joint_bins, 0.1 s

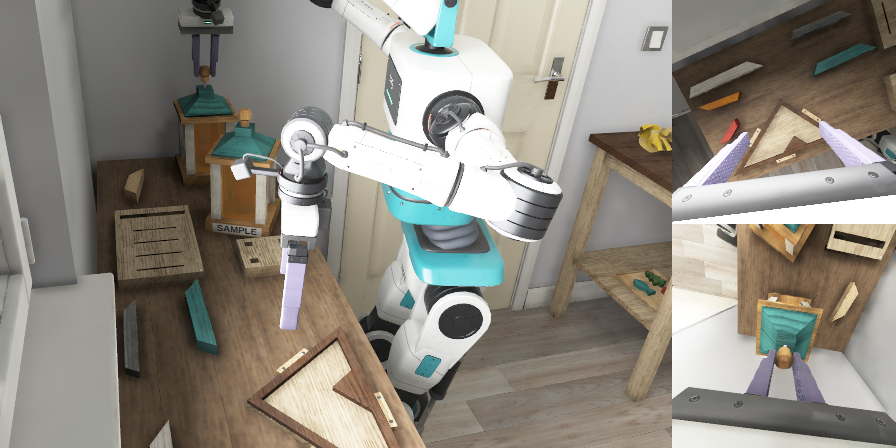R joints 120 37 -119 63 -79 94 -87, 583 -384 298, 7 -25 -97, 96 29 0, 30. L joints 49 97 -36 108 98 -98 15, 346 499 235, 6 0 -100, 2 -100 0, 128. Torso joints 378. Base. Camera 357 1299 816, -8 -87 -49, -100 5 8

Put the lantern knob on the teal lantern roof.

128 128 128 129 128 128 129 0 128 128 128 128 128 128 128 255 128 128 128 128
